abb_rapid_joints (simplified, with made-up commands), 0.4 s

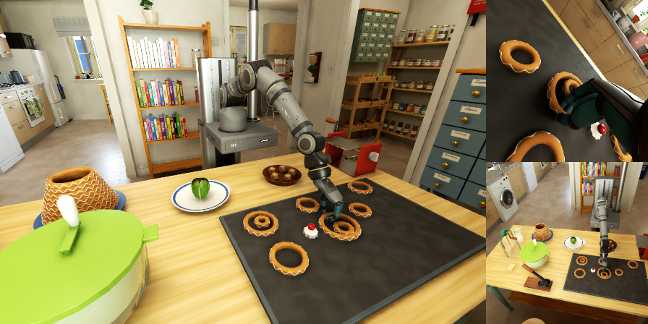R joints 1 61 11 70 -25 19 19, 644 72 26, -10 -1 -100, 99 8 -10, 8, tips 13 29 104, 18 49 105, 4 50 105. Torso joints 582. Base. Camera 1023 -360 433, -84 36 -41, 39 92 -1
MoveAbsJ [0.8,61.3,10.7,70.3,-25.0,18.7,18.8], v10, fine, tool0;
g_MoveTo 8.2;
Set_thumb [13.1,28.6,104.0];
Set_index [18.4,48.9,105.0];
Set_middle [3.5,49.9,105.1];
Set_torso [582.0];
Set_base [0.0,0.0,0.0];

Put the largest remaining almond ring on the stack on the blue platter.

MoveAbsJ [0.9,60.4,10.9,71.0,-24.9,19.1,18.7], v20, fine, tool0;
g_MoveTo 0.0;
Set_thumb [14.9,44.6,98.7];
Set_index [17.6,39.7,101.5];
Set_middle [3.7,43.8,102.4];
Set_base [0.0,-0.3,0.0];
